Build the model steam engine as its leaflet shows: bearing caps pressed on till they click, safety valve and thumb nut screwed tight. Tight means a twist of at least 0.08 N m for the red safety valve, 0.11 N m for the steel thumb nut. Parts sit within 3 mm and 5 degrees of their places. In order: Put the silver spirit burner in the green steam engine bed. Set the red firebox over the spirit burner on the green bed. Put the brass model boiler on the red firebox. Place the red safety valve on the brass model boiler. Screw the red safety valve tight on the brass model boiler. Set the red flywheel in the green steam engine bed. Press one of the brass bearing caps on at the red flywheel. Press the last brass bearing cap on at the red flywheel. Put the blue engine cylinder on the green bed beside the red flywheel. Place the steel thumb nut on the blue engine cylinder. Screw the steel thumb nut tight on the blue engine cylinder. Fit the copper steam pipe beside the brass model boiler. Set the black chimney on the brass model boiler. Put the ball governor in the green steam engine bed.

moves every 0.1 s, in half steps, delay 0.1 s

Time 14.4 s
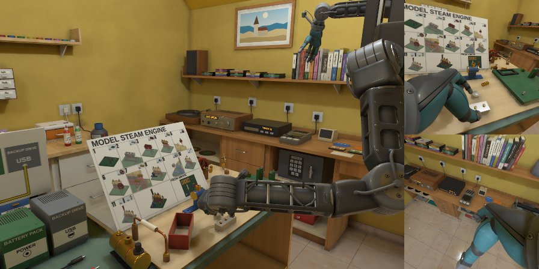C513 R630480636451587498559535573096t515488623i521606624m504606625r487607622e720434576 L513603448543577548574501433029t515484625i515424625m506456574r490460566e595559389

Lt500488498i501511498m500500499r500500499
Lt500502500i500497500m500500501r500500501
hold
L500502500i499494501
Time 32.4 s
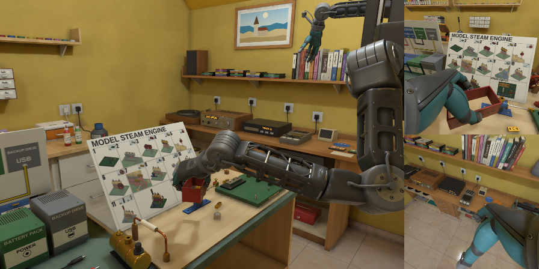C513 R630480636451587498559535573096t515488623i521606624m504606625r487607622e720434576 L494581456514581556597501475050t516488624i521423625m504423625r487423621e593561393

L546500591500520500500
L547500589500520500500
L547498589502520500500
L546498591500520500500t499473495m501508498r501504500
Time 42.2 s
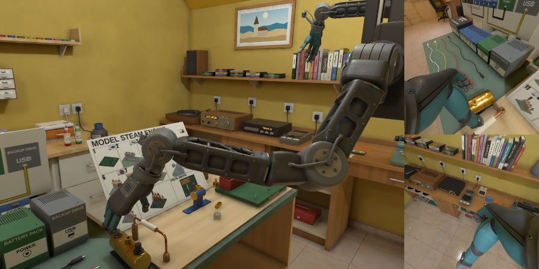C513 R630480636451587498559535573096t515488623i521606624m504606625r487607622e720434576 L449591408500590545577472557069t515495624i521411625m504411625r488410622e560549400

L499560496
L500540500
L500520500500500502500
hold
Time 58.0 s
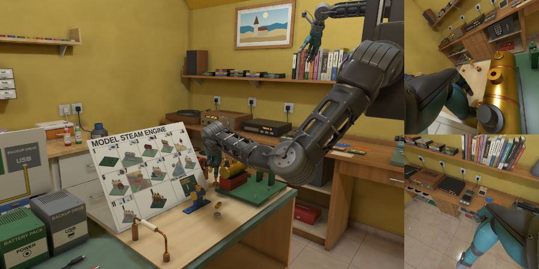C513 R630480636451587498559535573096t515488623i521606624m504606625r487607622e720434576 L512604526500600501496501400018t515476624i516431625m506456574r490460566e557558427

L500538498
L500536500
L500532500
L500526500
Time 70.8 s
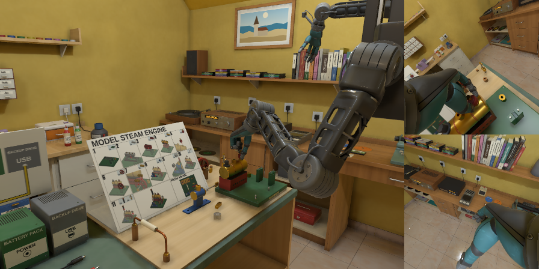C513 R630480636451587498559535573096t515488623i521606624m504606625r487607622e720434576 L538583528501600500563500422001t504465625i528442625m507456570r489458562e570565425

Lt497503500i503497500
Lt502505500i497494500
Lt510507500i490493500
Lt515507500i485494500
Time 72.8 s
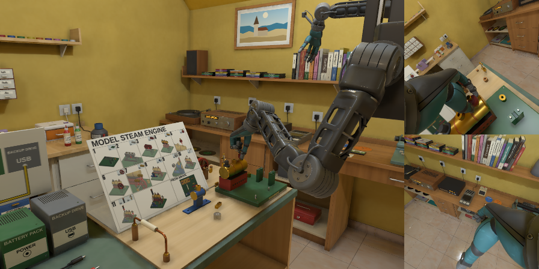C513 R630480636451587498559535573096t515488623i521606624m504606625r487607622e720434576 L538583528501600500563500422002t502466625i528441626m507456570r489458562e570565425

Lt500504500i500496500
Lt507507500i493493500
Lt514508500i487493500
Lt515506500i486495500
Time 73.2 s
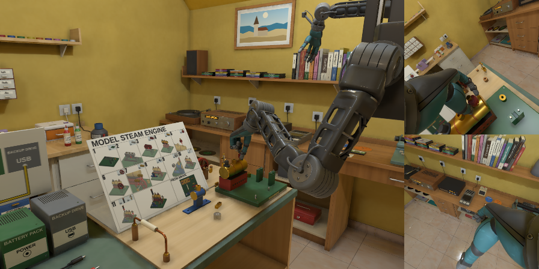C513 R630480636451587498559535573096t515488623i521606624m504606625r487607622e720434576 L537583528501600500563500422010t505471625i527436625m507456570r489458562e570565425

Lt510500499i491501499
Lt505492498i497508498
Lt502485497i501515497
Lt497485497i502516497
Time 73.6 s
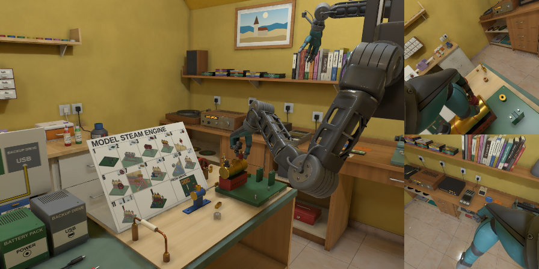C513 R630480636451587498559535573096t515488623i521606624m504606625r487607622e720434576 L537583528501600500563500422011t517471624i515435625m507456570r489458562e570565425

hold
Li503515496
Lt497485496i504515495
Li505515495
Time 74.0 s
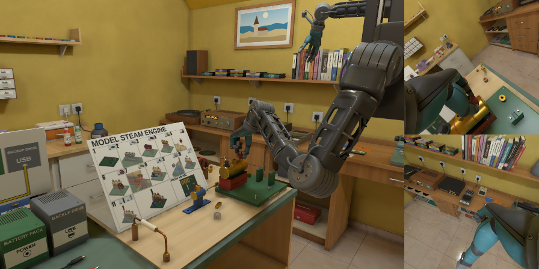C513 R630480636451587498559535573096t515488623i521606624m504606625r487607622e720434576 L538583528501600500563500422010t515471625i516436626m507456570r489458562e570565425

Lt497483497i504516495
Lt498483497i503516495
Lt500482497i501516495
Li500516495
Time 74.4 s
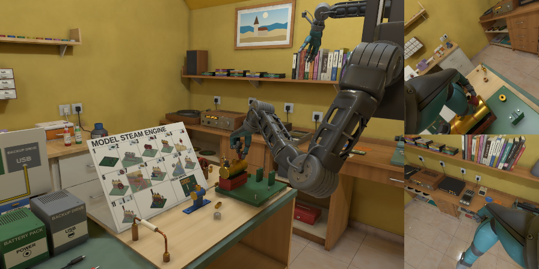C513 R630480636451587498559535573096t515488623i521606624m504606625r487607622e720434576 L538583528501600500563500422005t507468625i524439625m507456570r489458562e570565425

Lt497497500i503503500
Lt497499500i504500500
Lt496501500i504498500
L500502500t498502500i501497500
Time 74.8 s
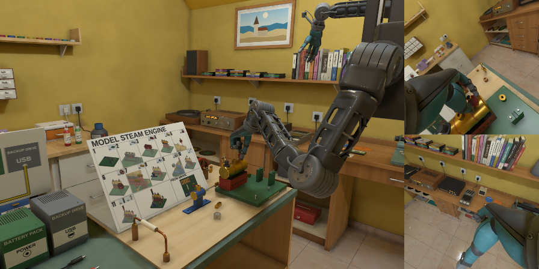C513 R630480636451587498559535573096t515488623i521606624m504606625r487607622e720434576 L537583528501600500563500422003t502466625i530441625m507456570r489458562e570565425

Lt504506500i496494500
Lt512508500i489493500
Lt516507500i486494500
Lt513503499i489498499
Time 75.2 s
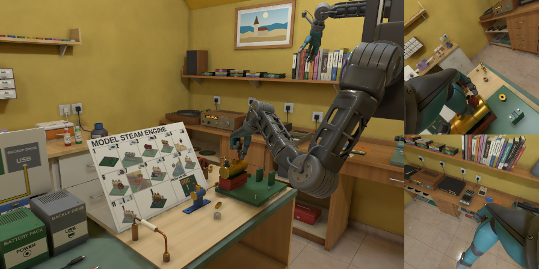C513 R630480636451587498559535573096t515488623i521606624m504606625r487607622e720434576 L538583528501600500563500422012t508472625i524435625m507456570r489458562e570565425

Lt507495499i495505499
Lt502487498i500512498
Lt500484497i501516497
Lt497486497i502515496
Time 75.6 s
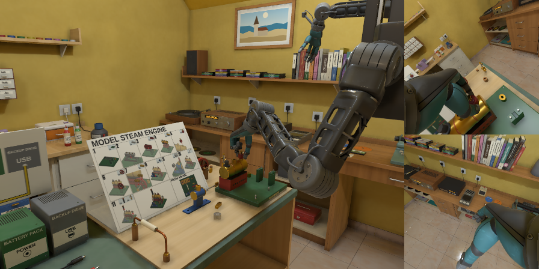C513 R630480636451587498559535573096t515488623i521606624m504606625r487607622e720434576 L538583528501600500563500422010t517471625i516436625m507456570r489458562e570565425

hold
Lt497486496i504515495
Lt496485496i504515495
Lt496484496i504515495
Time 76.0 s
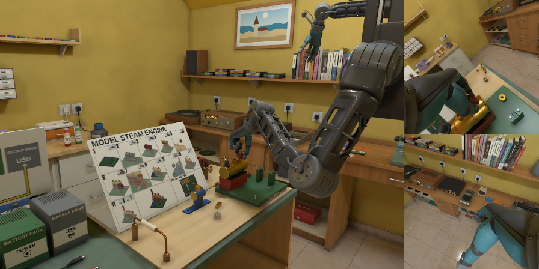C513 R630480636451587498559535573096t515488623i521606624m504606625r487607622e720434576 L538583528501600500563500422009t515470625i517437626m507456570r489458562e570565425

Lt497483496i503516495
Lt499482497i503516495
hold
Lt502483497i499515495
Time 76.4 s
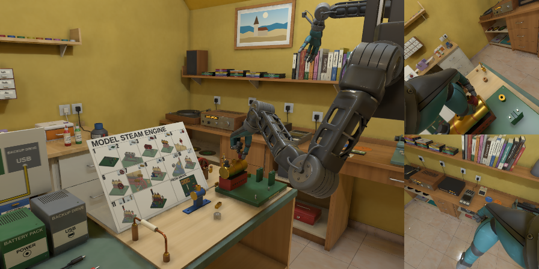C513 R630480636451587498559535573096t515488623i521606624m504606625r487607622e720434576 L538583528501600500563500422004t506467625i526440625m507456570r489458562e570565425

Lt496498500i502501500
Lt495501500i504498500
Lt496503500i503497500
Lt502505500i499495500
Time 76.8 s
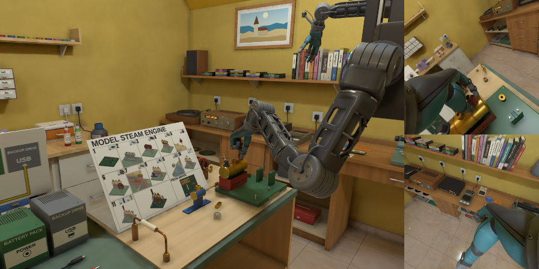C513 R630480636451587498559535573096t515488623i521606624m504606625r487607622e720434576 L538583528501600500563500422003t501466625i530441625m507456570r489458562e570565425

Lt509507500i492493500
Lt515507500i486493500
Lt514505500i487496500
Lt509498499i492502499
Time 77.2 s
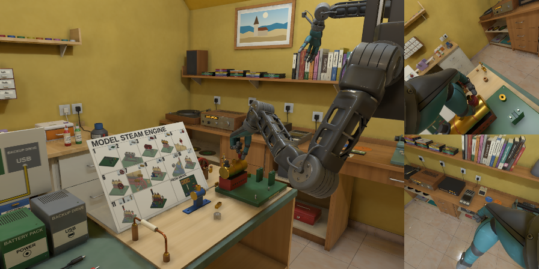C513 R630480636451587498559535573096t515488623i521606624m504606625r487607622e720434576 L537583528501600500563500422014t511473625i520433625m507456570r489458562e570565425

Lt504490498i498510498
Lt501484497i501515497
Lt497486497i502515497
hold
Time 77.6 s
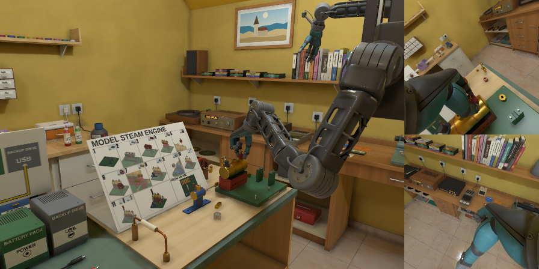C513 R630480636451587498559535573096t515488623i521606624m504606625r487607622e720434576 L538583528501600500563500422009t517470624i515436625m507456570r489458562e570565425

Li504515496
Lt497486496
Lt497485496i505515495
Lt497484496i504516495
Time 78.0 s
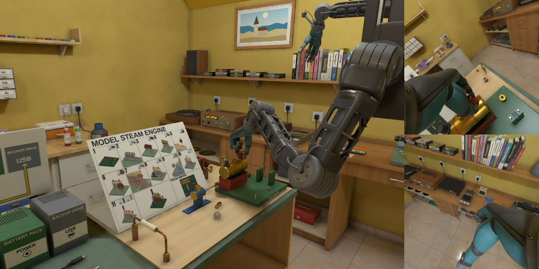C513 R630480636451587498559535573096t515488623i521606624m504606625r487607622e720434576 L538583528501600500563500422009t513470625i518437626m507456570r489458562e570565425

Lt498483497i503516495
Lt500483497
Lt503483498i499515496
Lt498497500i503503500
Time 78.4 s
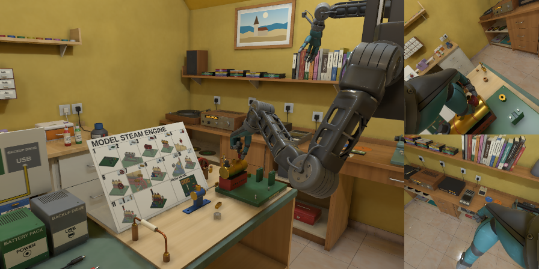C513 R630480636451587498559535573096t515488623i521606624m504606625r487607622e720434576 L538583528501600500563500422004t505467625i526440625m507456570r489458562e570565425

Lt496499500i504500500
Lt496501500i504498500
Lt499503500i501496500
Lt506506500i495493500
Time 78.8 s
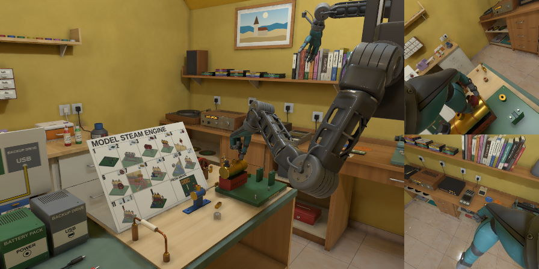C513 R630480636451587498559535573096t515488623i521606624m504606625r487607622e720434576 L538583528501600500563500422003t500467625i531440625m507456570r489458562e570565425

Lt513508500i488493500
Lt515506500i485495500
Lt511501499i489500499
Lt506493498i496507498
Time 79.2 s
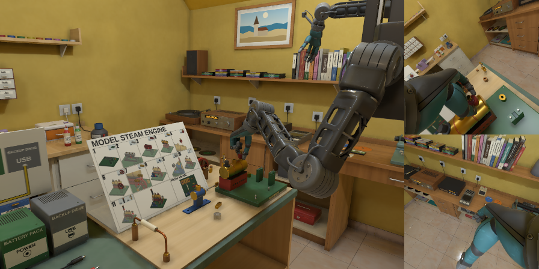C513 R630480636451587498559535573096t515488623i521606624m504606625r487607622e720434576 L538583528501600500563500422015t514474625i518433626m507456570r489458562e570565425

Lt502487497i501514497
Lt501485497i502516497
Lt497487497
Lt497487497i503515496
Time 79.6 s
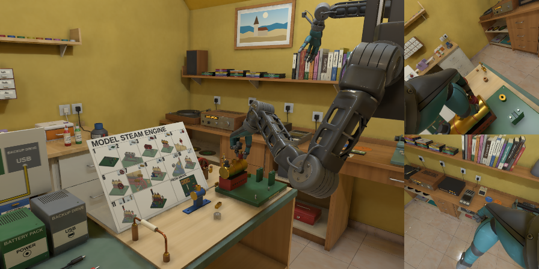C513 R630480636451587498559535573096t515488623i521606624m504606625r487607622e720434576 L538583528501600500563500422009t517470624i515436626m507456570r489458562e570565425

Lt496486496i504515495
Lt497485497i505515495
Lt496484497i504516495
Lt497483497i503516495
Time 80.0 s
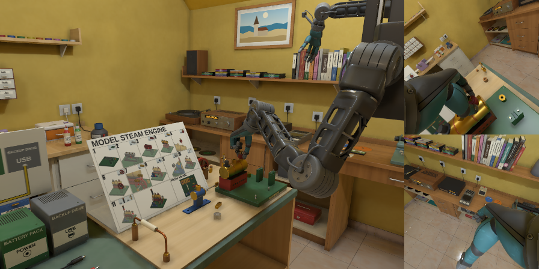C513 R630480636451587498559535573096t515488623i521606624m504606625r487607622e720434576 L538583528501600500563500422009t512470625i520437626m507456570r489458562e570565425

Lt500482497i502516495
Lt502483497i500516495
Lt504483497
Lt497499500i503501500
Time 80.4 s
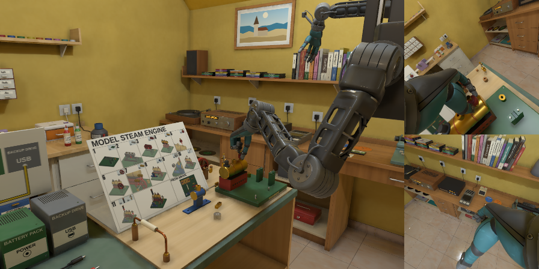C513 R630480636451587498559535573096t515488623i521606624m504606625r487607622e720434576 L538583528501600500563500422002t504466625i527441625m507456570r489458562e570565425

Lt496502500i505498500
Lt497503500i503497500
Lt503505500i498494500
Lt510508500i490493500
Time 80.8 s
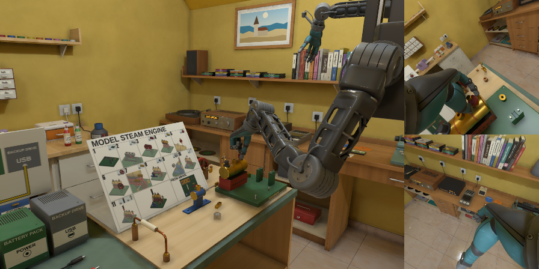C513 R630480636451587498559535573096t515488623i521606624m504606625r487607622e720434576 L537583528501600500563500422004t500467625i531440625m507456570r489458562e570565425

Lt515507500i485494500
Lt513504500i487498500
Lt508497499i494504499
Lt503489498i499511498
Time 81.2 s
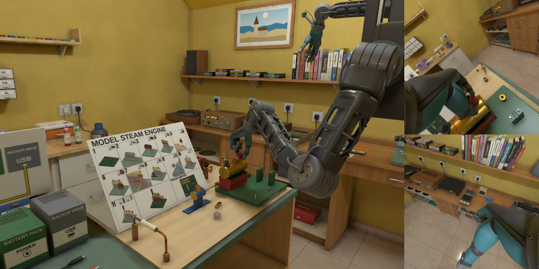C513 R630480636451587498559535573096t515488623i521606624m504606625r487607622e720434576 L538583528501600500563500422015t516474625i516433625m507456570r489458562e570565425

Lt501484496i502516496
Lt497486497
Li503515496
Lt497486497i504515496
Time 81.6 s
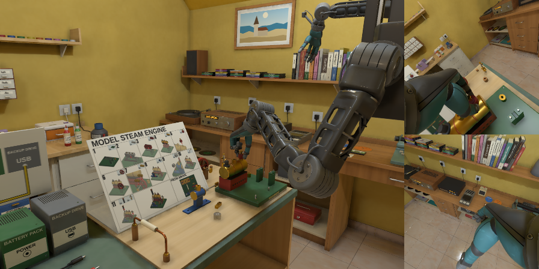C513 R630480636451587498559535573096t515488623i521606624m504606625r487607622e720434576 L538583528501600500563500422009t516470624i515436625m507456570r489458562e570565425

Lt497485496i504515495
Lt497484496i504515495
Lt498483496i504516495
Lt499482497
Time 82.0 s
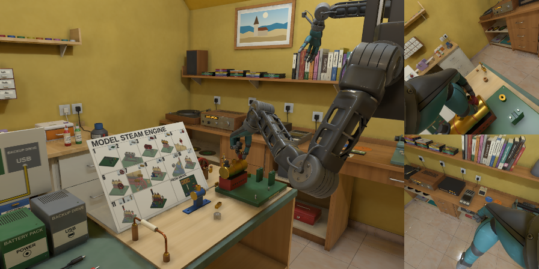C513 R630480636451587498559535573096t515488623i521606624m504606625r487607622e720434576 L538583528501600500563500422008t511470625i520437625m507456570r489458562e570565425

Lt500482497i501516495
Li498515495
Lt497497500i503503500
Lt496501500i504500500
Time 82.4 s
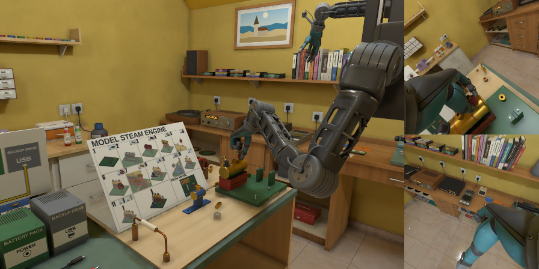C513 R630480636451587498559535573096t515488623i521606624m504606625r487607622e720434576 L538583528501600500563500422002t504465625i527441625m507456570r489458562e570565425

Lt496502500i504498500
Lt500504500i500496500
Lt507507500i493493500
Lt514507500i487493500
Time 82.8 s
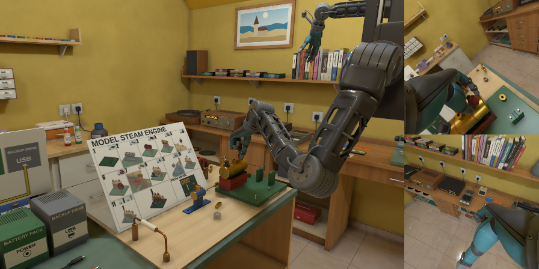C513 R630480636451587498559535573096t515488623i521606624m504606625r487607622e720434576 L537583528501600500563500422006t501468625i530439625m507456570r489458562e570565425

Lt515505500i486495500
Lt510500499i491501499
Lt505492498i497509498
Lt501486497i501515497
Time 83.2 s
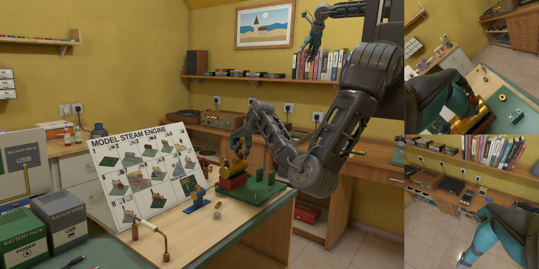C513 R630480636451587498559535573096t515488623i521606624m504606625r487607622e720434576 L538583528501600500563500422013t517473625i515434625m507456570r489458562e570565425

Lt497486497i502515496
hold
Lt497487497i503514496
Lt497486497i504514496
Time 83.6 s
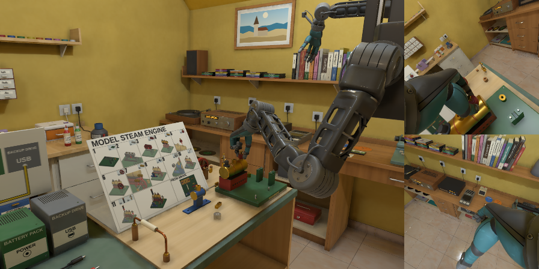C513 R630480636451587498559535573096t515488623i521606624m504606625r487607622e720434576 L538583528501600500563500422009t515470624i515437625m507456570r489458562e570565425

Lt497485497i505515496
Lt497484496i504515495
Lt498483496i503516495
Lt500483497i501516495
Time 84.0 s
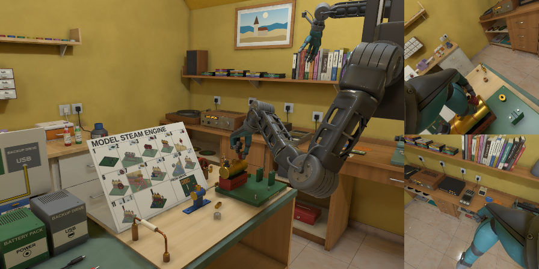C513 R630480636451587498559535573096t515488623i521606624m504606625r487607622e720434576 L538583528501600500563500422007t509469625i522438625m507456570r489458562e570565425

Lt502483498i500516496
Lt497496500i503503500
Lt497499500i504500500
Lt496501499i505498499
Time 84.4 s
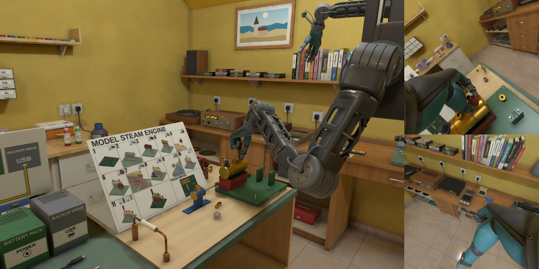C513 R630480636451587498559535573096t515488623i521606624m504606625r487607622e720434576 L538583528501600500563500422003t503466625i528441626m507456570r489458562e570565425

Lt499502500i502497500
Lt504506500i496494500
Lt512508500i489493500
Lt515507500i485494500
